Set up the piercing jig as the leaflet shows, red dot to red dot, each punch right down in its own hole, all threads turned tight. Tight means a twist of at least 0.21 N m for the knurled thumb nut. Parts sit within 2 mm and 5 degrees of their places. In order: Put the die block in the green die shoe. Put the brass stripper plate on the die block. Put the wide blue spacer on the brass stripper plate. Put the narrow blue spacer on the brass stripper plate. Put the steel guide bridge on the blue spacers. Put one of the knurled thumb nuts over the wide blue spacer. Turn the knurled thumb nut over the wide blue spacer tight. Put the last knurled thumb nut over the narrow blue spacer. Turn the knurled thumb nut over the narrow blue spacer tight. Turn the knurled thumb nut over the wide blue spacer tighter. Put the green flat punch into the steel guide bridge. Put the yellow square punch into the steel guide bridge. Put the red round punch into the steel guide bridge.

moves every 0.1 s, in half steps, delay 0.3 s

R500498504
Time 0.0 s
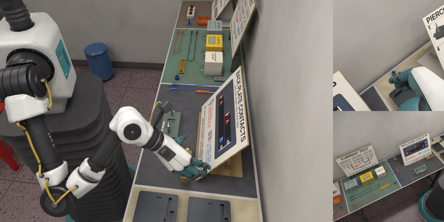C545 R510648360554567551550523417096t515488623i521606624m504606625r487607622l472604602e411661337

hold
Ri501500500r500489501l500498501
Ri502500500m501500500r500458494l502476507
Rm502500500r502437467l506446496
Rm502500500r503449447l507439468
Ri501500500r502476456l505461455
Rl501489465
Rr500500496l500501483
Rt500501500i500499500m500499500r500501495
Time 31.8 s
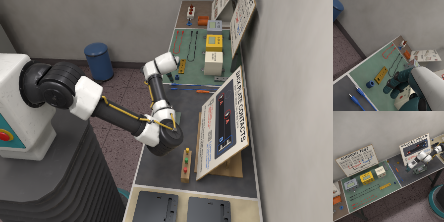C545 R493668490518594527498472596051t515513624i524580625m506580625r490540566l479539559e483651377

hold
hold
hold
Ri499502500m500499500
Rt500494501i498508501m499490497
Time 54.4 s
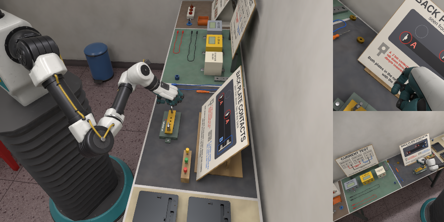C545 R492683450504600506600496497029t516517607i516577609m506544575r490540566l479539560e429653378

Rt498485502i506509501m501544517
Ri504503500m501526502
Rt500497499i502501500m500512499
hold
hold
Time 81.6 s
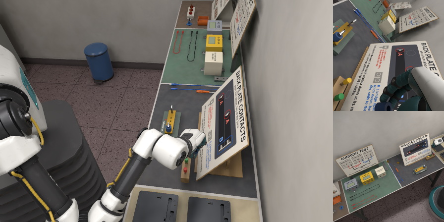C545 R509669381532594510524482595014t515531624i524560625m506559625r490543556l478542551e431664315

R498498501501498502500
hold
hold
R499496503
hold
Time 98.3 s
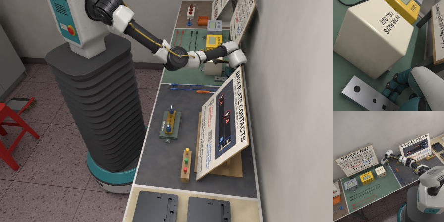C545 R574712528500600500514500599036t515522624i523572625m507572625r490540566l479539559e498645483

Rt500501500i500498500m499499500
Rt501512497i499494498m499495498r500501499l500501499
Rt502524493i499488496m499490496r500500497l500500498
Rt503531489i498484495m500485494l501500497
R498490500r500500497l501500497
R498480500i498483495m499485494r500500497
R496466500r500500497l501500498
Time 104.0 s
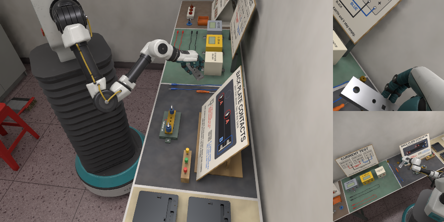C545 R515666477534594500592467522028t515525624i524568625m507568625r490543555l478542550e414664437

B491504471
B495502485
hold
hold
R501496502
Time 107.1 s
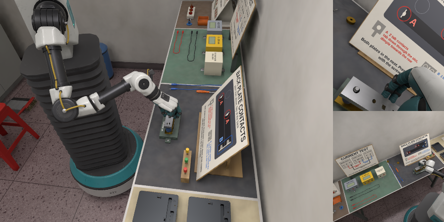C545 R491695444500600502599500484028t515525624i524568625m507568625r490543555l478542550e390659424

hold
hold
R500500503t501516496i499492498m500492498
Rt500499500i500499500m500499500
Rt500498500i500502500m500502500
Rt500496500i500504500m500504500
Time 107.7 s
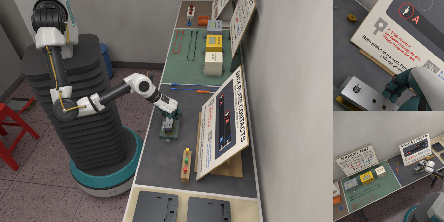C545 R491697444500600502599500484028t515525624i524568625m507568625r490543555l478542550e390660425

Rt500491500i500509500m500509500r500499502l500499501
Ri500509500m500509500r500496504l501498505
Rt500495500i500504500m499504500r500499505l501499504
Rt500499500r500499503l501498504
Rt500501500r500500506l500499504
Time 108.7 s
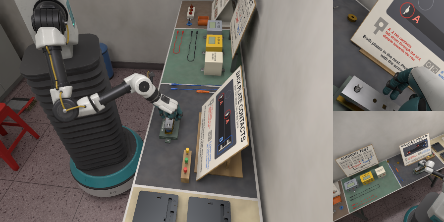C545 R491697444500600502599500484047t515516624i524577626m506577625r490540565l478539558e389660426

hold
R500498500
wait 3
R498474501t500504500i500498500m500498500
R500448503500502500500t500508499i499496499m500496499r500500497l500500498
R504422505498504491500t500501500i500499500m500499500r499500500l500501500
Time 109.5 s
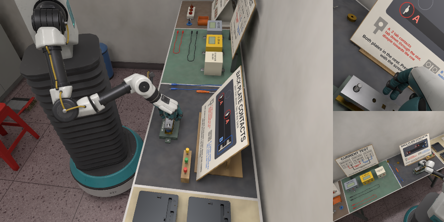C545 R491697444500600502599500484047t515516624i524577626m506577625r490540566l479539560e389660425

R510406510495506481500t500498500r500500501l500500501
R515402516492510468500l500500501
R521408519491512461500
R517428517491512464500
R513450513491510474500
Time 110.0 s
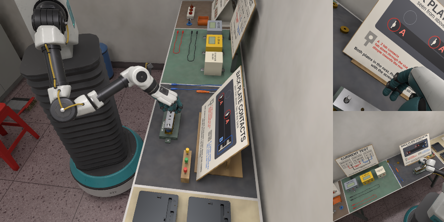C545 R493680445510600500598490481042t515518624i524576625m506576625r490540566l479539560e391654419

R508474509
R504490505499502496500
hold
hold
hold
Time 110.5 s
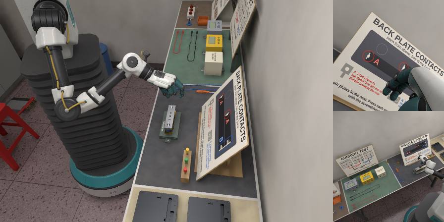C545 R497666447532594492591467475044t515517624i524576626m506576625r490540566l478539560e391661427

hold
R501498504
hold
R501498504
hold
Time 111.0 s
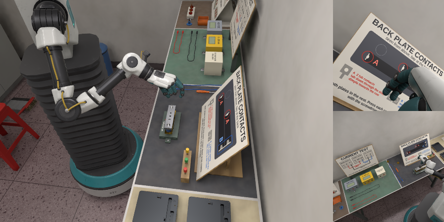C545 R497666447533594492591467475044t515517624i524576626m506576625r490540566l478539560e391661427

hold
hold
B502500504
B508502515
B516504531
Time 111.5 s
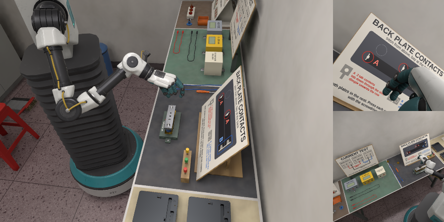C545 R497666447532594492591467474044t515517624i524576626m506576625r490540566l478539560e391661428

B523506546
B529508558
B534510566
B535510570
B533509567
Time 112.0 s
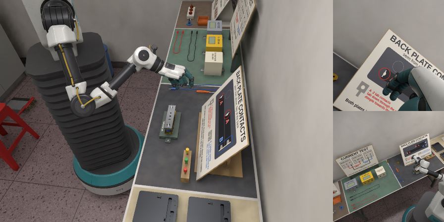C545 R513667469533594497593467486044t515517624i524576626m506576625r490540566l478539560e411662437

B530508560
B526507551
B519505537
B510503521
hold
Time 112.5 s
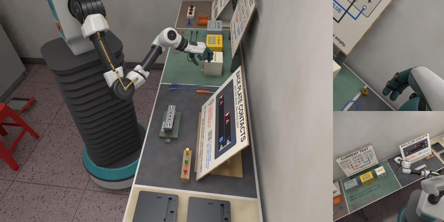C545 R536667514533594504594467508044t515517624i524576626m506576625r490540566l478539560e444661458

hold
hold
hold
hold
hold
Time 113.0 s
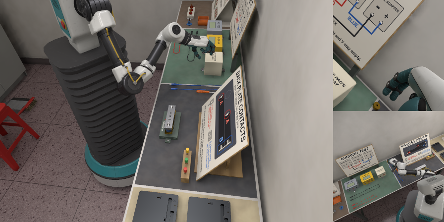C545 R537666521533594506593467512044t515517624i524576626m506576625r490540566l478539560e448661461

hold
hold
hold
R520506496501502502500
R545518491499504502500
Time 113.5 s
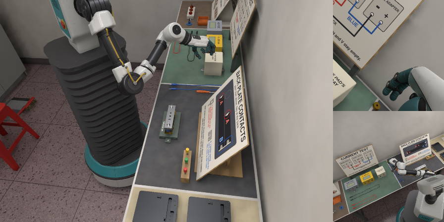C545 R538667521533594506594467512044t515517624i524576626m506576625r490540566l478539560e448661462

R571528486499504504500
R587534483498506507500
R596536479497506511500
R598536478499508517500
R600536477498508523500
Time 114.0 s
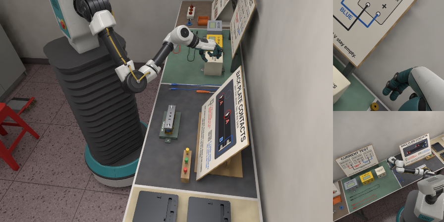C545 R554674517528596504596472508044t515517624i524576626m506576625r490540566l478539560e455660465

R594538479498506528500
R580542483497506526500
R561546489497504520500
R540548493498502513500
R524550495498502509500
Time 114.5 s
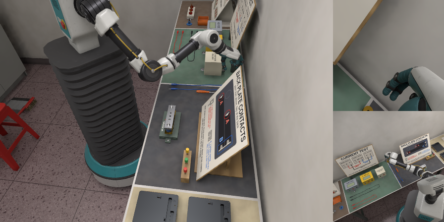C545 R577685511506600501600494503044t515517624i524576626m506576625r490540566l478539560e473655483

R510556497
R502558499498500501500
R498554501
R499542502
R496524501
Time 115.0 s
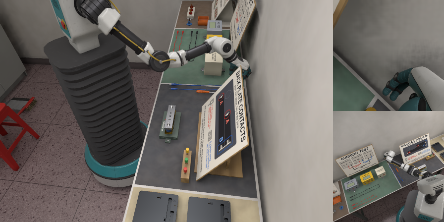C545 R582699510500600500600500502044t515517624i524576626m506576625r490540566l478539560e478653493

hold
hold
hold
hold
hold
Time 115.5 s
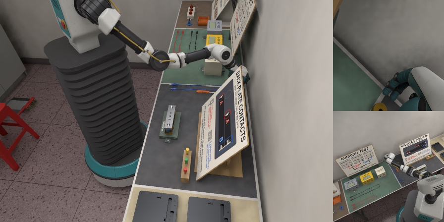C545 R582706510500600500600500502044t515517624i524576626m506576625r490540566l478539560e478654495

R498494499
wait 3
R498508499
R499520498
R498526499
R498522501
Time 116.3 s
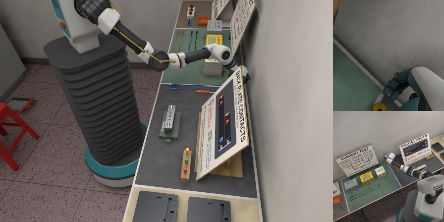C545 R582706510500600500600500502044t515517624i524576626m506576625r490540566l478539560e478654495

R496512499
hold
hold
hold
Rt500505500i500495500m500495500
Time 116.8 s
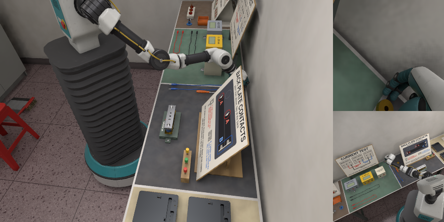C545 R582711510500600500600500502044t515517624i524576626m506576625r490540566l478539560e478654497

hold
Rt500505500i500494500m500495500
Rt500504500i500494500m500495500
Rt500504500i500494500m500495500
Rt500504500i500494500m500495500
Rt500504500i500494500m500495500
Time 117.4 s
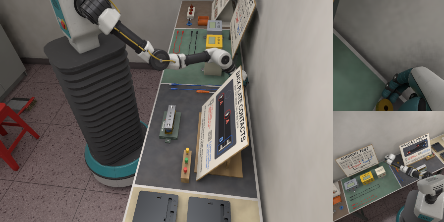C545 R582711510500600500600500502033t515522624i524570626m506571625r490540566l478539560e478654497

Rt500504500i500499500m500495500
Rt500499500m500495500
Rt500505499i499496499m500498499r500500499
Rt501511497i499492498m500496498r500500497l500500498
Ri499493498m500497498l501500497
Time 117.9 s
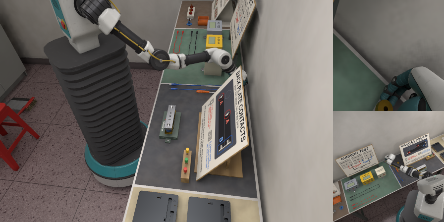C545 R582711510500600500600500502024t515526625i524565626m506564626r490540566l478539560e478654497

R496492501t501513497m500496498r500500497
R498480501t501513497i499493498r500500497l501501497
R498468501m500495498r500500497
R498456501t502513497r500500497l500500498
R496460501t502514497i498492498r500500497l500500498
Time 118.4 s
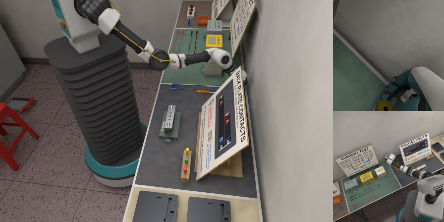C545 R582711510500600500600500502022t515526624i524563626m506563625r490540563l479539557e478654497

Rl500500498
Rt502515496r500501497l500501498
Rt502516495i499490497m500493497l500501498
R498494501t502517495
R498478499r499501499l500501499
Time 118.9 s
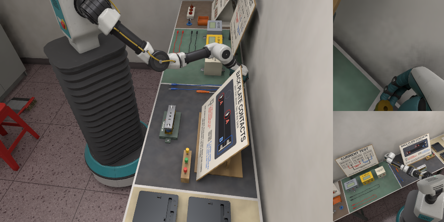C545 R582704510500600500600500502022t515527624i524564626m506563625r490540559l479540553e478654494

R498450499i498490497
R493424504501496498500
R482410511501488496500r500502499
R467416522497476488500
R452434535494462481500
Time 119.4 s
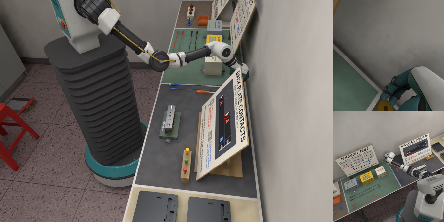C545 R582698510501600500600499502021t515527624i525564626m506563625r490542557l478542551e478653492

R437452547495448474500
R428462554494438473500
R421468558494434473500
R420470561493432477500
R418470563493430481500
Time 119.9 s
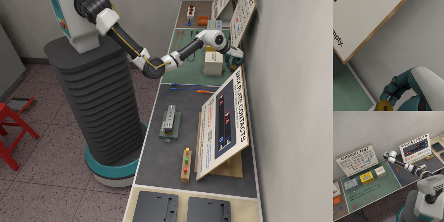C545 R570680520519598499590483539021t515527624i524564626m506563625r490543556l478542551e469656476

R420468563491430484500
R419468565488430489500
R418468568486430494500
R428470560486438496500
R445474547489450497500
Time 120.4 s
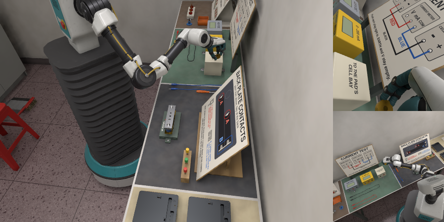C545 R552673534534594507552475582021t515527624i524564626m506563625r490543556l478542551e463654463

R463482531494466500500
R484490515498484501500
hold
Rt503517495
hold
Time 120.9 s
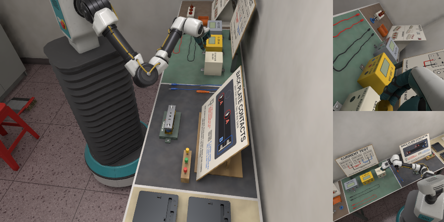C545 R537668546533594512511483598021t515527624i524564626m506563625r490543556l478542551e466654466

hold
hold
R499498502
hold
R499498502
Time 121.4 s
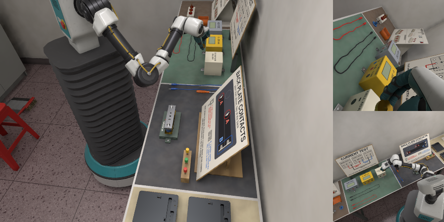C545 R537668546532594513511483598021t516527624i524564626m506563625r490543556l478542551e466654466

hold
hold
B500501497
B500502490
B500504479
B500507467
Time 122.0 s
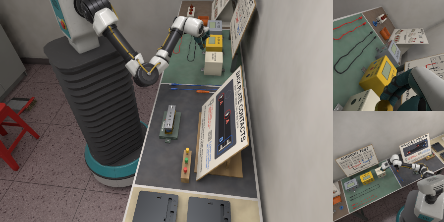C545 R538668546532594513511483598021t516527624i524564626m506563625r490543556l478542551e466654467

B500509456
B500511446
B501512438
B501514431
B501515426
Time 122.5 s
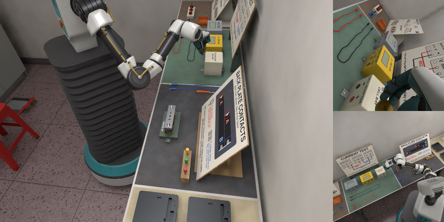C545 R535668529534594508524483596021t516527624i524564626m506563625r490543556l478542551e454654461

B501516422
B501516421
B501515421
B501515422
B500515427
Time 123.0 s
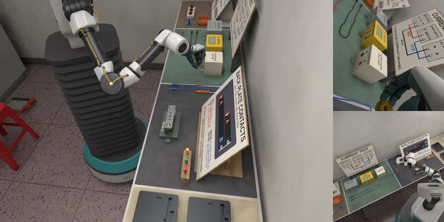C545 R524668497535594499549483585021t516527624i524564626m506563625r490543556l478542551e427654453

B500514431
B501512439
B501511446
B500509457
B500507467
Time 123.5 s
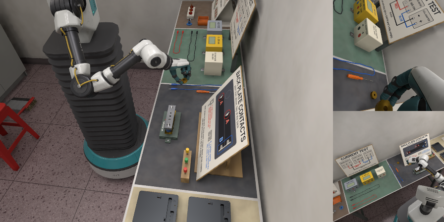C545 R505668470533594490570483569021t516527624i524564626m506563625r490543556l478542551e399654453

B500504478
B500502489
hold
hold
hold
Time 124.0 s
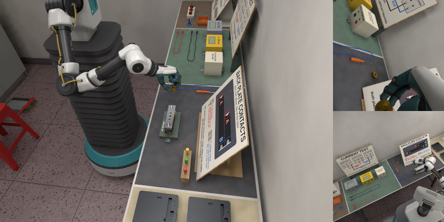C545 R495668460532594486577483561021t516527624i524564626m506563625r490543556l478542551e388654455

hold
hold
hold
hold
R496512478501490507500
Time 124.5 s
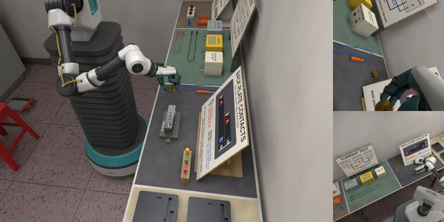C545 R495668461532594486577483561021t516527624i524564626m506563625r490543556l478542551e388654456

R492526452502478517500
R488538425503468524500
R487544415505462528500
R489540424505464528500
R490532438505470525500
R491530445505472525500i498489496m499494498
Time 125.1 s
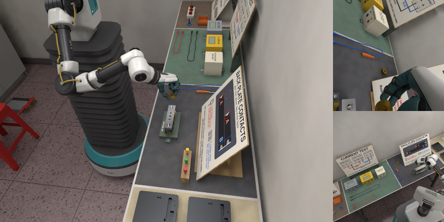C545 R493675449521597492567492573021t516527624i524564626m506563625r490543556l478542551e395647450

R491530454504476522500
R494532469502482517500
R493528483501490512500
R496514495499496506500
hold
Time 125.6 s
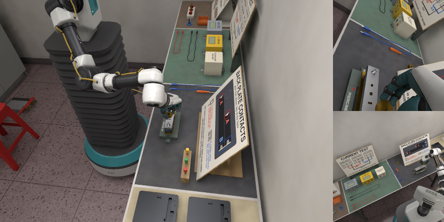C545 R490685433501600500547499588021t516527624i524564625m506563625r490543556l478542551e418642455

hold
hold
R497496501
R497496501498500499500
R497498501497500496500t501516496m500495498
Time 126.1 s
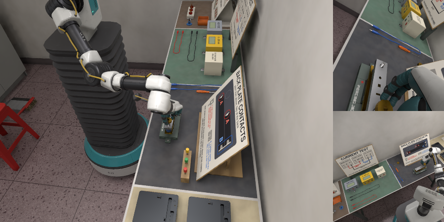C545 R489688432497600501544501590021t516527624i524564625m506563625r490543556l478542551e421641456

R496502503498500495500
R495508504
R495512504
R498514504
R498516504500508500500
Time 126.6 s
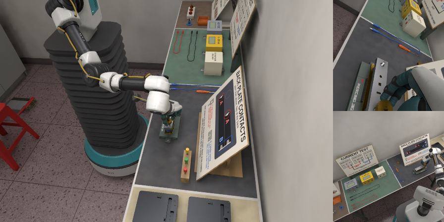C545 R489690432499600499544501590021t515527624i524563625m506563625r490543556l478542551e419642456

R496516503500522500500
R496514503499544502500
R496512503499572502500t504518495i498492498
R496510503500592500500
R497498501499594497500t504517495i498489497
